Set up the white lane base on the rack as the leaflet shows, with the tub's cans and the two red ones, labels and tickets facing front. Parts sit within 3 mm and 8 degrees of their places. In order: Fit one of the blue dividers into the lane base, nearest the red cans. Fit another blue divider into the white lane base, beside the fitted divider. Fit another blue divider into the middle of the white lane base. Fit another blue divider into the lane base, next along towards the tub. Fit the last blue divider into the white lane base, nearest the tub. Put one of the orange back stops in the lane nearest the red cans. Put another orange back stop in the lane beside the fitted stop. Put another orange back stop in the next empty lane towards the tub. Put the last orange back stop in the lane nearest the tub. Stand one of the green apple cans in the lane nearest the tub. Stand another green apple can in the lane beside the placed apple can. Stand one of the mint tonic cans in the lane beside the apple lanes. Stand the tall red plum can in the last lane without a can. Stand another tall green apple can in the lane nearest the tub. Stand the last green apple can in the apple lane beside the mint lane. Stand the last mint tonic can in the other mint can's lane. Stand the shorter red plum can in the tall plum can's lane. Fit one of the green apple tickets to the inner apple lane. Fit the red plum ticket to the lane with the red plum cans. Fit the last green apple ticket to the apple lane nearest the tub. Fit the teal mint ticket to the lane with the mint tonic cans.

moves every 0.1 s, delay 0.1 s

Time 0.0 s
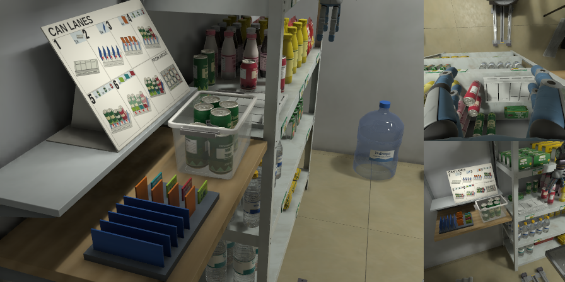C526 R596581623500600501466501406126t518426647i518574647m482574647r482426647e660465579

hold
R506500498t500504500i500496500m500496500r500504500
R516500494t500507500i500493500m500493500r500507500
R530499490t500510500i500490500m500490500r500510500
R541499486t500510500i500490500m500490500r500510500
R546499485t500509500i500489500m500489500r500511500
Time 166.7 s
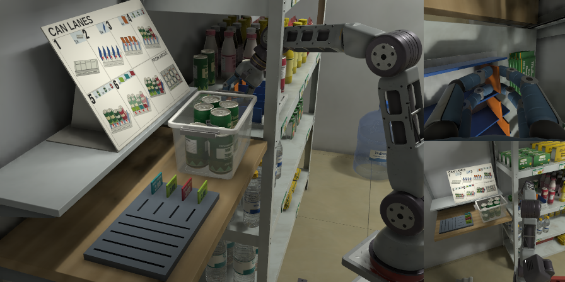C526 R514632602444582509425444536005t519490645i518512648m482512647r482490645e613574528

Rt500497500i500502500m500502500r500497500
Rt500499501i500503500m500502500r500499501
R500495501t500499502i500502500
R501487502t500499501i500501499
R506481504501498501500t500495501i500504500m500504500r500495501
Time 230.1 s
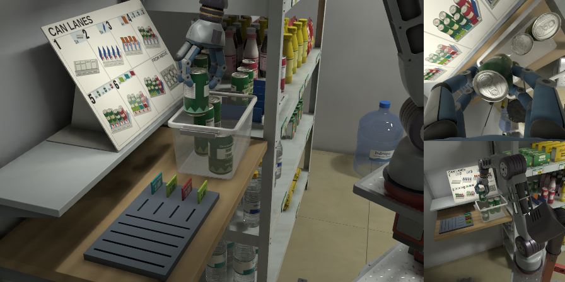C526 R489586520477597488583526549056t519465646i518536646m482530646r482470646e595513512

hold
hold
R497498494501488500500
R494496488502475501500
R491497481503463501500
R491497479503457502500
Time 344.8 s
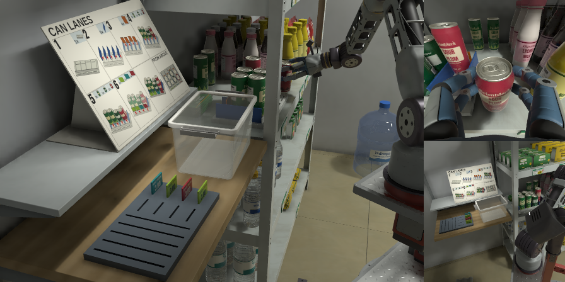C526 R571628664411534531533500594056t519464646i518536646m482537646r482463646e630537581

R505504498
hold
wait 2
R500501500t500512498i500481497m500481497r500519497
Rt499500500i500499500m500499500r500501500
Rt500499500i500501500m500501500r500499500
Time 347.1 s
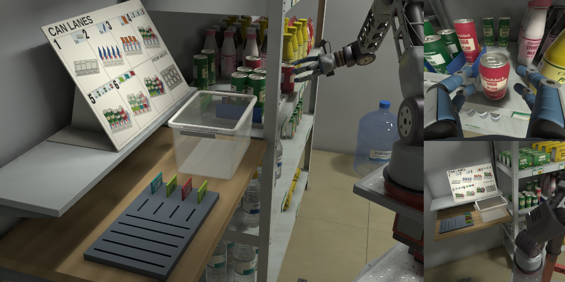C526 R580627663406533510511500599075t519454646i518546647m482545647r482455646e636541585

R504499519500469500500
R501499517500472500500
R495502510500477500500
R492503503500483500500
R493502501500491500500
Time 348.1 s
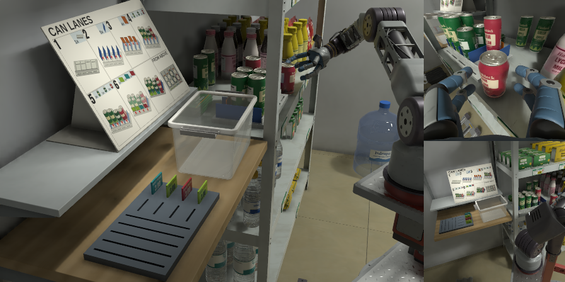C526 R580627669415535461459500591075t519454646i518546647m482545647r482455646e634572605

R485503492
R486503493
R487502494
R489502495
R493501497
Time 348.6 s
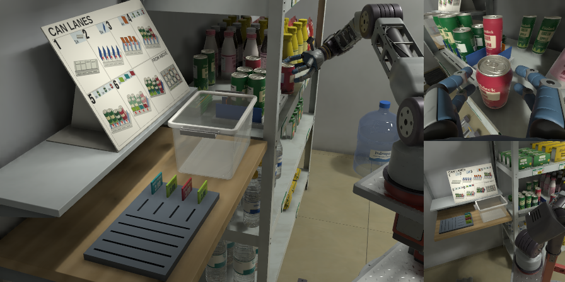C526 R573628665414535461459500591075t519454646i518546647m482545647r482455646e630569603

R497501499
hold
Rt500502500i500498500m500498500r500502500
Rt500505500i500495500m500495500r500505500
hold
Rt500505500i500495500m500495500r500505500
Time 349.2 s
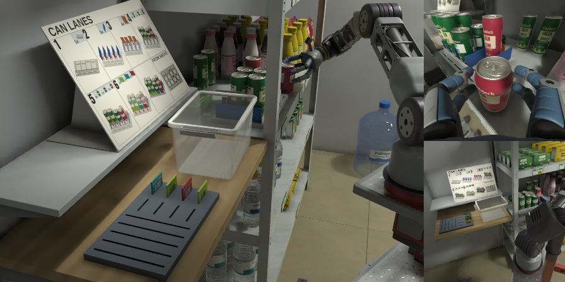C526 R572629665414535462459500591070t519457646i518543647m482543647r482457646e629569603

Rt500505500i500495500m500495500r500505500
Rt500505500i500495500m500495500r500505500
Rt500505500i500495500m500495500r500501500
Ri500494500m500494500r500506500
Rt500513497i500480496m500480496r500520496
Rt500523494i500468491m500468491r500533491
R500499500t500526493i500464489m500464489r500537489
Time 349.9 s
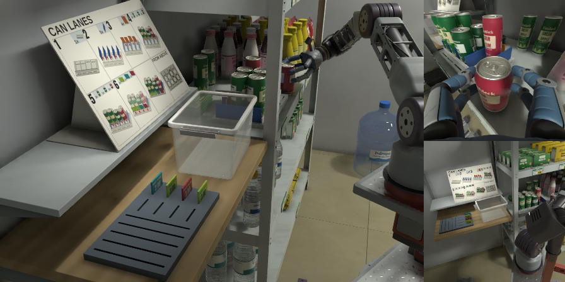C526 R572629665414535461459500591058t519463646i518537647m482537646r482462646e629569603

R501494500
R502488501i500465489
R502484501
R502485501
R501489501
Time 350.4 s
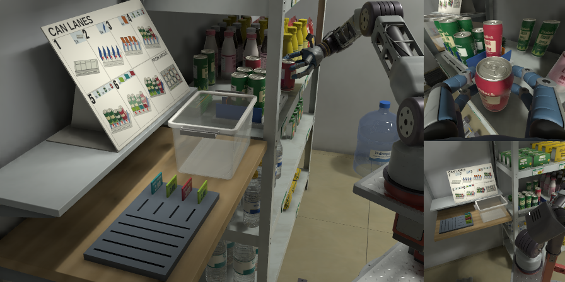C526 R572625665415535461459500591057t519464646i518537646m482537646r482463646e630567602

R501495501
hold
hold
R510496489501501501500
R518492476503502503500
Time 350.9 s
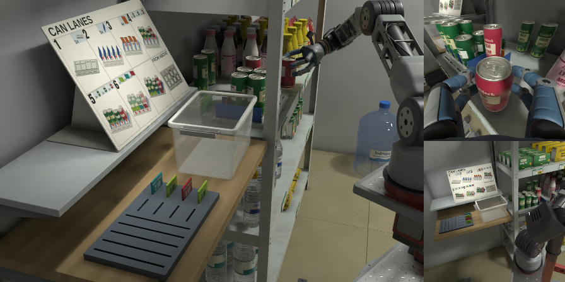C526 R574623664414535462459500591057t519464646i518537646m482537646r482463646e630565601

R520487458506502507500
R510488447507501509500
R493489446504500505500
R476492455499499499500
R467495474495499493500
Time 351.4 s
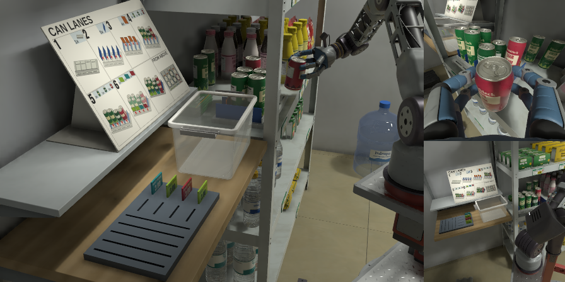C526 R576618643410529467462489592057t519464646i518537646m482537646r482463646e634546589

R469497492493500490500
R481498501495500492500
R492499501
hold
hold
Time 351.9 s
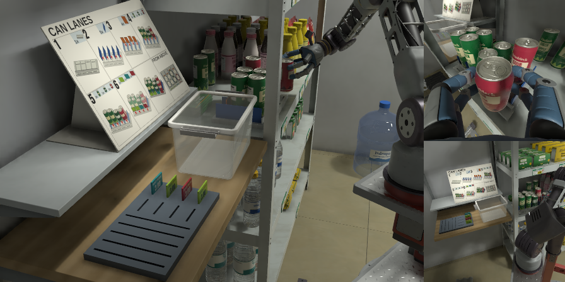C526 R566617639414536464461500592057t519464646i518537646m482537646r482463646e627541585

R491500503
R482502505
R476503507
R477501508500500501500
R479502507
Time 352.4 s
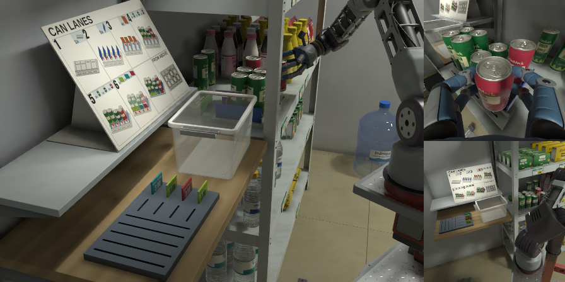C526 R558618642414536464461500592057t519464646i518537646m482537646r482463646e623544587

R484503506
R489505503500500500500
R494508503
R497511501
R500512500
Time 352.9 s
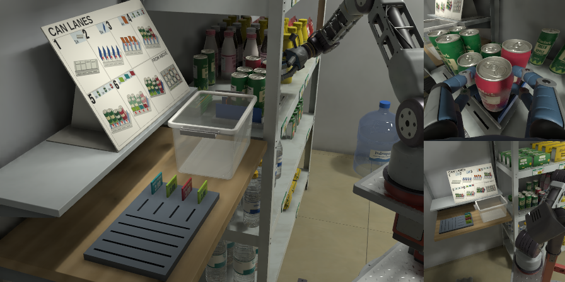C526 R552622644414535464461500592057t519464646i518537646m482537646r482463646e620547589

R500510500
R500509500
R500505500
hold
hold
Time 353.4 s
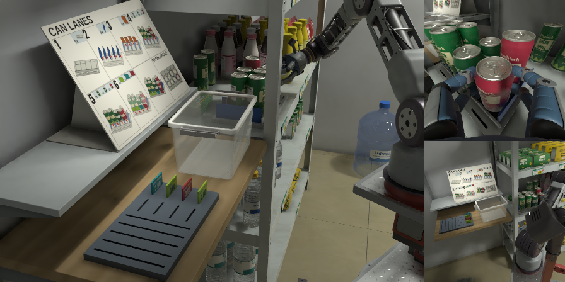C526 R552625644414535464461500592057t519464646i518537646m482537646r482463646e619549590

Rt500512498i500481497m500481497r500518497
R500502500t499500500i500499500m500499500r500501500
Rt500499500i500501500m500501500r500499500
hold
Rt501500500i500501500m500501500r500499500
Rt500499500
Rt500496500i500504500m500504500r500496500
Rt500495500m500504500
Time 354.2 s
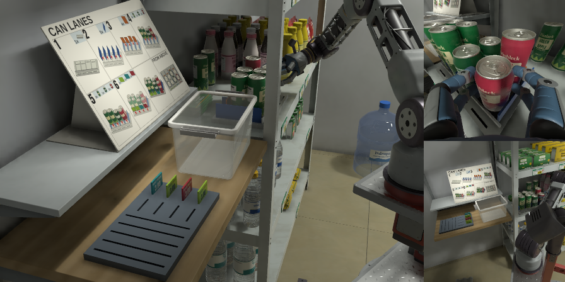C526 R552625644414535464461500592063t519460646i518540647m482540646r482460646e619549591

Rt500497500i500504500m500503500r500497500
Ri500504500m500501500r500499500
R505498502
R513496505t500501500
R522492508i500499500
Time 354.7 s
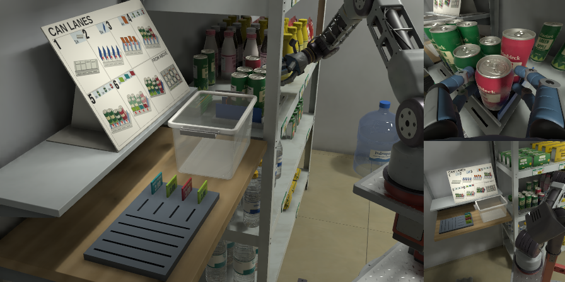C526 R554625644414535464461500592071t519457646i518544647m482543646r482458646e621549591

R529486509501500500500
R532476499503500500500t499503500i500496500m500496500r500504500
R532465480507500500500t499507500i500494500m500493500r500507500
R525460460509500500500t500510500i500491500m500490500r500510500
R518462448510499500500t500511500i500489500m500489500r500512500
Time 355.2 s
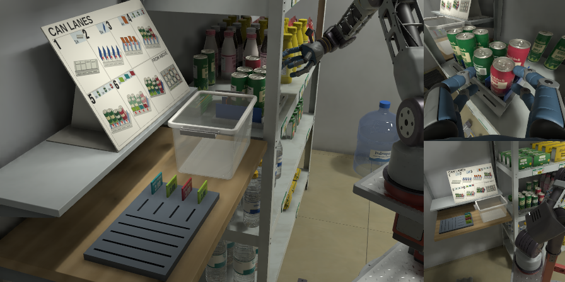C526 R568614641414537466461494592062t518462646i518540647m482539646r482462646e627542586

R509468442509498500500t500511500i500488500m500488500r500512500
R504473438508497500500t500511500i500488500m500488500r500512500
R499478435508497500500t500511500i500488500m500488500r500512500
R496481435508496500500t500511500i500488500m500488500r500511500
R493482434508496499500t500505500i500490500m500495500r500505500
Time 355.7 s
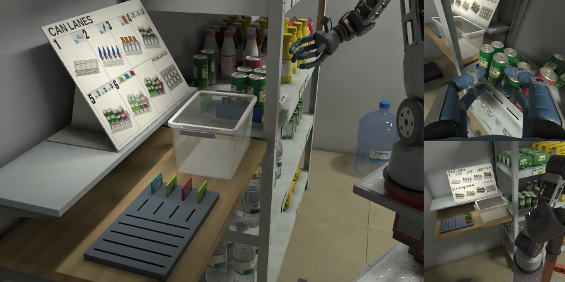C526 R570599608414542471459478588025t518481646i518522647m482520647r482480647e630516551

R492483435507496499500t500504500i500495500m500495500r500505500
R491484434507497500500i500497499m500497499r500503499
R489485435508497500500t500508497i500490496m500488496r500511496
R487485434508496500500t500501500i500499500m500499500r500501500
R485485435508496500500t500504498i500493498m500494498r500506498
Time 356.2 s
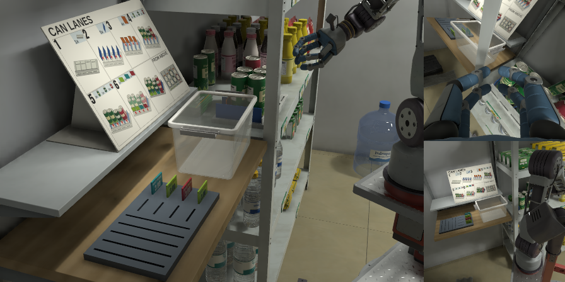C526 R566592578416547473455468583009t518488645i518512645m482512645r482488645e631507525

R481486437508496501500t500497502i500504502m500504502r500496502
R477487438508496502500
R471490441508496503500
R463492445509496503500m500502501
R454494452510498504500
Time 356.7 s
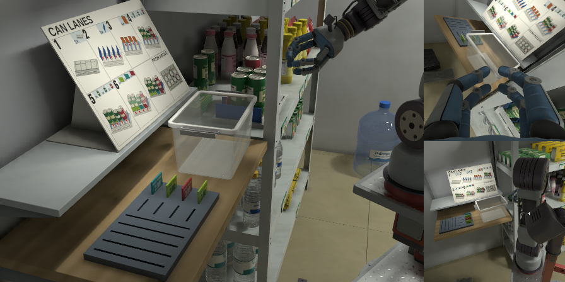C526 R554586547416548474451455574013t518485647i518515646m482514646r482486646e640507493

R448494458510499505500
R447495461510500506500
R449495463510502506500
R453495463511504505500
R459495462513505502500
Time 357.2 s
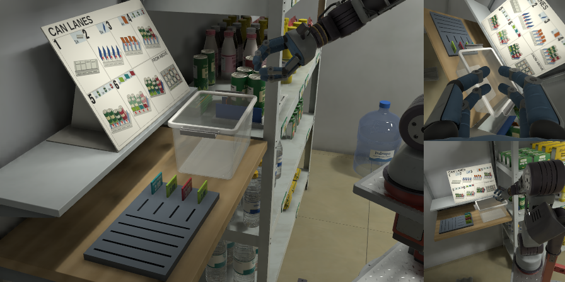C526 R526583525412545485456437564014t518485647i518515646m482515647r482485646e653508496

R464495461514505499500
R468492459515505496500
R471489456515504493500
R473485453516504492500
R474483454515504490500
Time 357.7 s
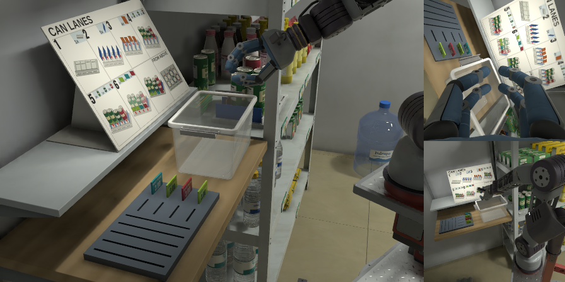C526 R512579507415552502456426551014t518485647i518515646m482515647r482485646e651507505

R475483454514505487500
R477482457512503483500
R479479461508500479500
R480475466503498476500
R480472469500497473500
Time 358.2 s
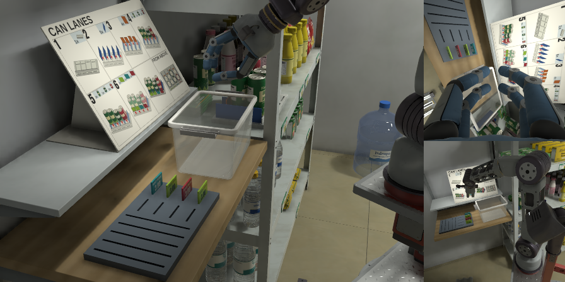C526 R499568485436575518435435539014t518485647i518515646m482515647r482485646e627506504

R480470472498496471500
R482471476497495472500
R485476482497495476500
R490483490497496483500
R495492496
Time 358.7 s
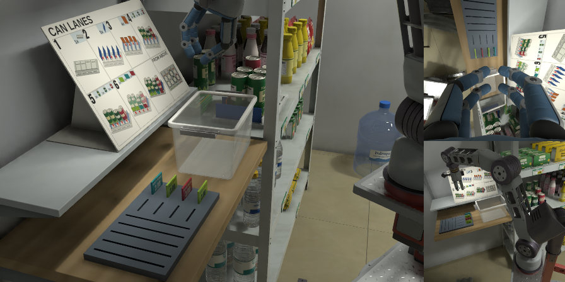C526 R492556474472595510411470534014t518485647i518515646m482515647r482485646e599512495

hold
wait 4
R500500501
hold
R500500501
hold
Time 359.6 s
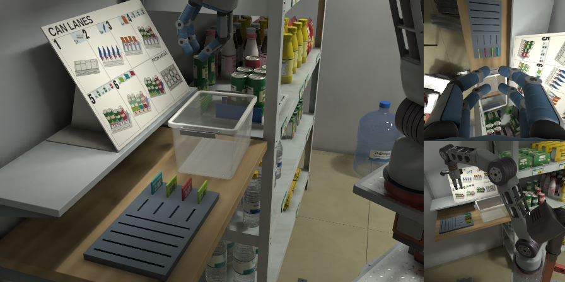C526 R492556474473596510411471535014t518485647i518515646m482515647r482485646e597513495

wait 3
R499503500e498504499
R499508500e498508499
R499514500e498513498
R500516500e500516499
R500521500e500519498
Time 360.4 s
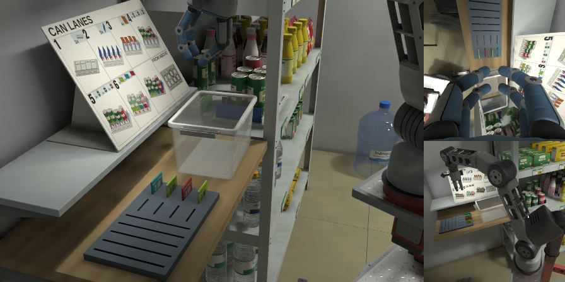C526 R492559474473596510411471535014t518485647i518515646m482515647r482485646e597516494

R500525500e500521498
R500529500500500499500e500522499
R500527500e500521499
R500524500e501520499
R501522500e501520499
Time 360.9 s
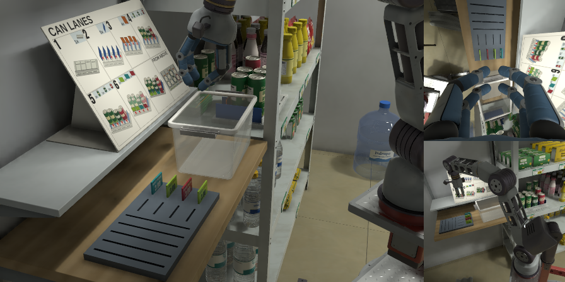C526 R492572474474596510410472535014t518485647i518515646m482515647r482485646e597526494

R500522500e501521499
R500521500e501521499
R500520500e501521499
R501521500e501521500
R500522500e501522500
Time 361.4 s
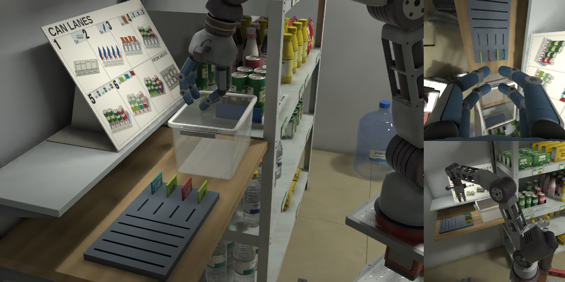C526 R492584474474596510410472535014t518485647i518515646m482515647r482485646e598538493

R500523500e501522500
R500522501e501522500
R501522501e501522500
R500521500e500523500
R500522500e500523500
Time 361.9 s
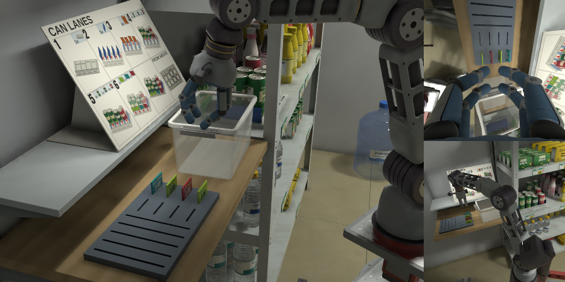C526 R492594474474596510410472535014t518485647i518515646m482515647r482485646e598547493

R500522500e500523500
R501522500e501523501
R500523500e500523501
R500521500e500523501
R500521500e500523501
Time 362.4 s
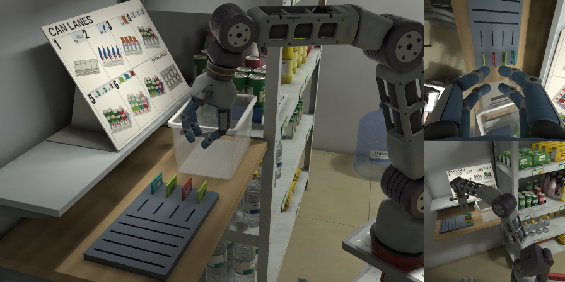C526 R492607474474596510410472535014t518485647i518515646m482515647r482485646e598561494

R501522500e501523501
R500522501e500523501
R500521501e500523501
R500521500e500523501
R500522500e500524501
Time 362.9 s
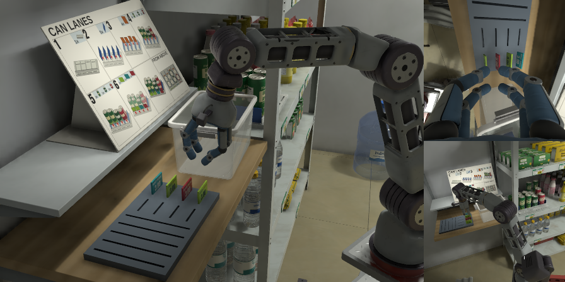C526 R492616475474596510410472535014t518485647i518515646m482515647r482485646e598570494

R500521500e499525501
R500520500e498525501
R500516499e498525501
R499512499e498519501
R499507499e499511500
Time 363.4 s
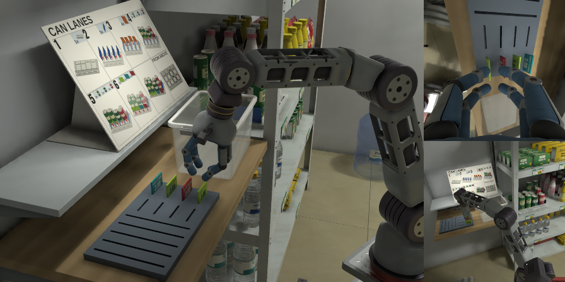C526 R492626474474596510410472535014t518485647i518515646m482515647r482485646e597582495

hold
R500501500
hold
hold
R500509500
R500516500
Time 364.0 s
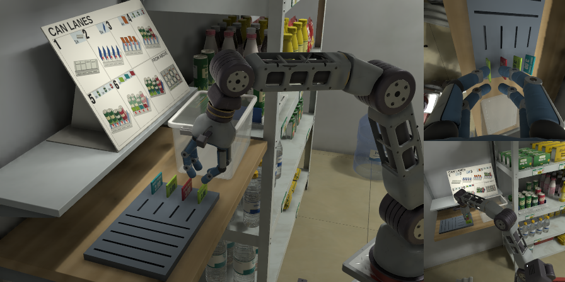C526 R492627474474596510410472535014t518485647i518515646m482515647r482485646e597585495

R500520501
R501518501
R500517500
R500515500
R500509500
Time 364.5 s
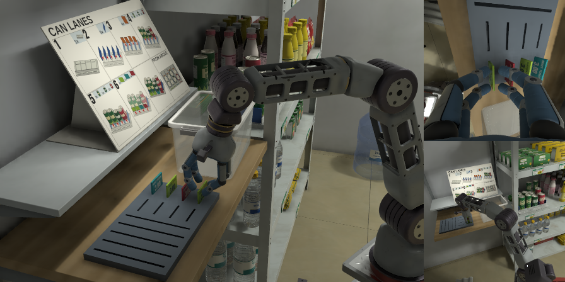C526 R492637474474596510410472534014t518485647i518515646m482515647r482485646e598585495

hold
hold
Rt500504500i500497500m500496500r500503500
Rt500506500i500495500m500495500r500504500
Rm500495500r500504500
R500501500t500506500i500495500m500494500r500504500
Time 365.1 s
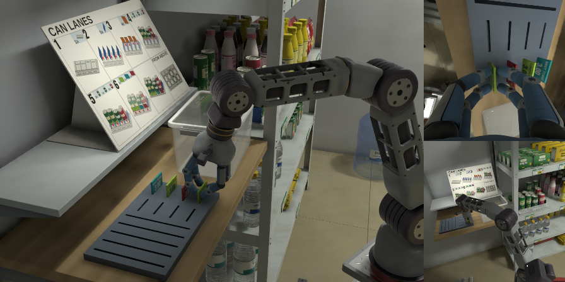C526 R492638474474596510410472535007t518490647i518512647m482511647r482488646e598585495

Rt500506500i500495500m500494500r500504500
Rt500501499i500495500m500499499r500504500
Rt500500499i500500499r500505500
Rt500504498i500497498m500495498r500501499
Rt500509497i500492496m500489496r500506497
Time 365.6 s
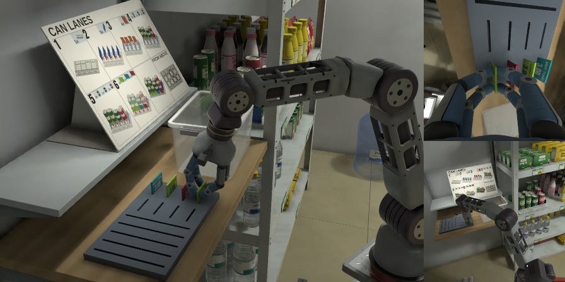C526 R492638474474596510410472535003t518491647i518510647m482510647r482492647e598585495

Rt500512496i500485494m500484494r500511494
R500500500t500513494i500483493m500482492r500514493
hold
R500497500i500485493
R500492500m500484493
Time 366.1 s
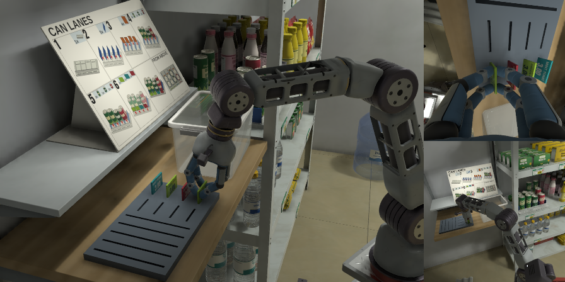C526 R492637474474596510410472534000t518493647i518508647m482508647r482492646e598585495

R500488500
R499486500
R499489501
hold
R500499500
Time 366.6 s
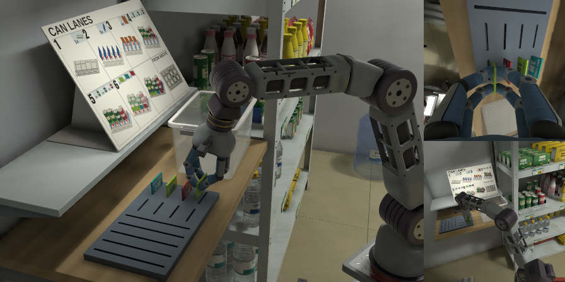C526 R492632474474596510410472535000t518493647i518508646m482507647r482492646e598585495

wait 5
R500500499
hold
hold
hold
R509490501m500486493r500515493
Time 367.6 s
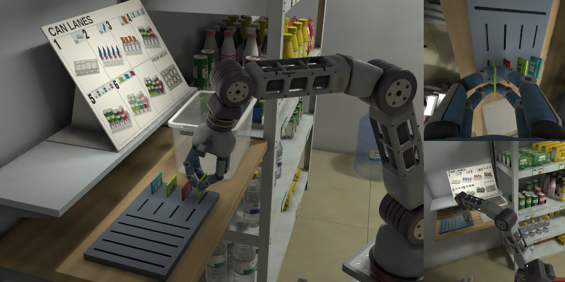C526 R492632474474596510410472535000t518493647i518508646m482507647r482492646e597585495

R521481502501499501500
R538475506502499501500
R550479511502498500500
R557481519502499500500
R557486526502499500500
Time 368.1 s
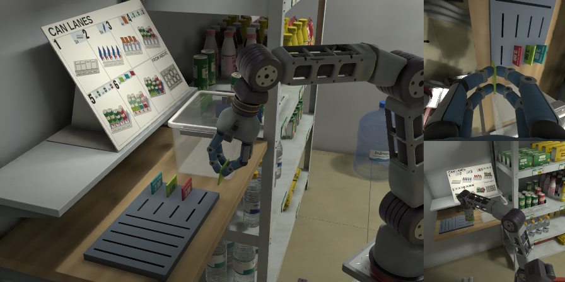C526 R511623478472595512410470532000t518493647i518508646m482507647r482492646e616579500

R552490535502499499500
R546493543
R538496551
R533499555500500498500
R529501558
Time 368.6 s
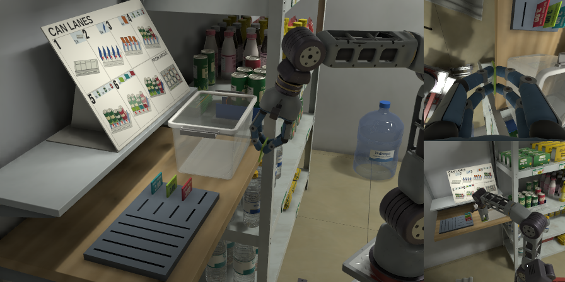C526 R532620497473595513410470531000t518493647i518508646m482507646r482492646e637577507

R528501559
R527501559501501499500
R527502559
R527503559502501499500
R527503559502501499500
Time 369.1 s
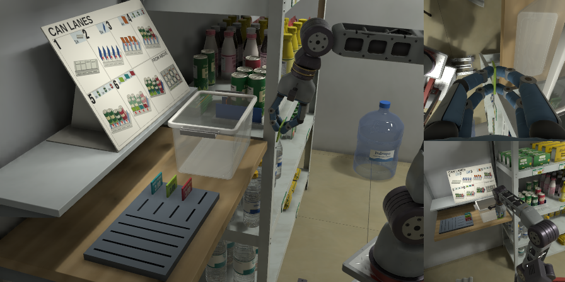C526 R548621529475596513409472531000t518493647i518508646m482507646r482492646e655579503

R526503559
R526503559502501499500
R525504560503501501500
R522505561504501502500
R517507562505501503500
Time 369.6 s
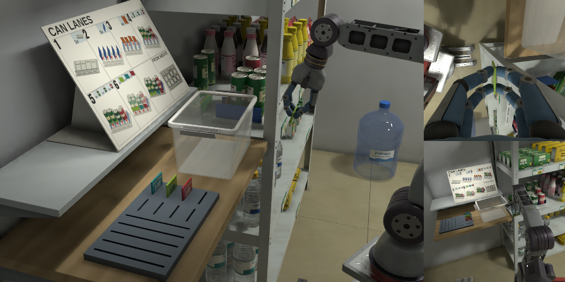C526 R561623559474595516410470531000t518493647i518508646m482507646r482492646e653579495

R510508564506500503500
R500509564506500504500
R491510563507500505500
R484513561507500505500m500487494r500516492
R481514557506500504500
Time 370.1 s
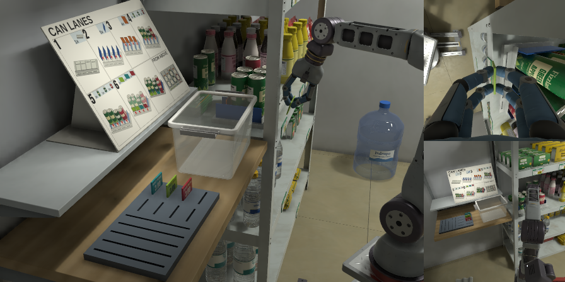C526 R562627587468592524412462528000t518493647i518508646m482507646r482492646e643578498

R483514546505500504500
R487513532504500503500
R493508517503500502500
hold
hold
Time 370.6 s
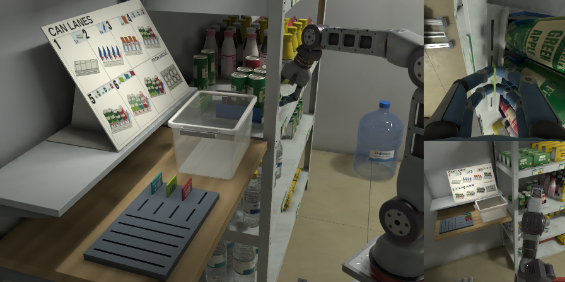C526 R557632604464588530414456525000t518493647i518508646m482507647r482492646e634577509

hold
hold
R499502500
R499504500
R500505500
R500505500
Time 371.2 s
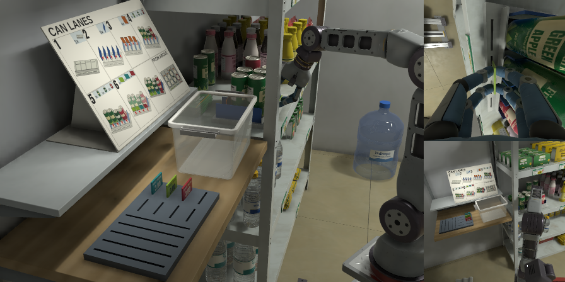C526 R556633604464588530414456525000t518493647i518508646m482507647r482492646e634577509

R500505500
R499505499
R499503498
R497502497
R497501497
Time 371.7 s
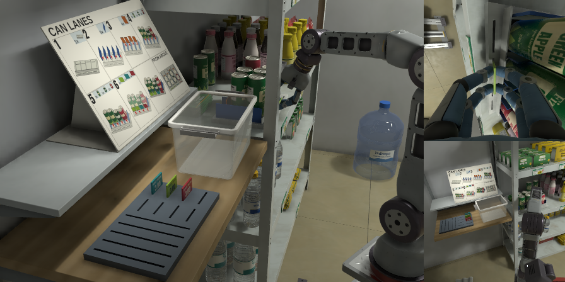C526 R556635604464588530414456525000t518493647i518508646m482507646r482492646e634577509

R496501497
R496501498501499501500
R495501499501498502500
R495501500500497504500
R495502501498497505500
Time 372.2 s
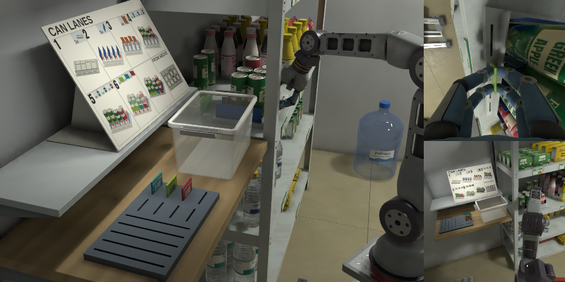C526 R554635603461587530414454523000t518493647i518508646m482508647r482493645e634577509

R497504503496497507500
R499505505494498509500
R499505506493498510500
R498505506493498510500
R498506504496498509500
